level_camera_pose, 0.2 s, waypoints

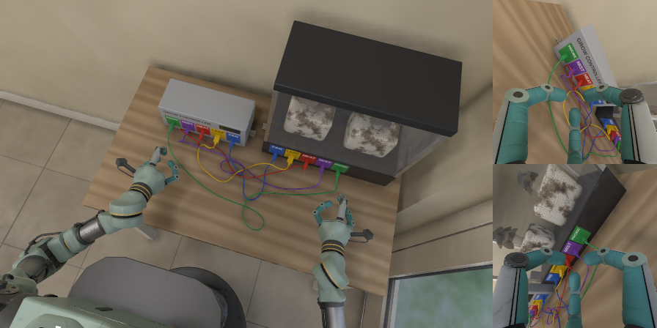R 307 984 274, 26 31 91, -9 95 -30, 30, tips 0 -23 133, 20 11 132, -20 11 132. L -213 970 405, 25 47 85, 13 -88 45, 28, tips 0 22 133, 19 -11 132, -20 -11 133. Base. Camera 1101, 3 93 37, 100 -4 0
R577746319526531591491595470030t500500500i500500500m500500500 L447743351525547585513412545028t500500500i500500500m500500500 B500500500

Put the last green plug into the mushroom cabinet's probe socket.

R577745318526531591491595470030t500499500i500501500 L447743351525547585513412545030m499500500
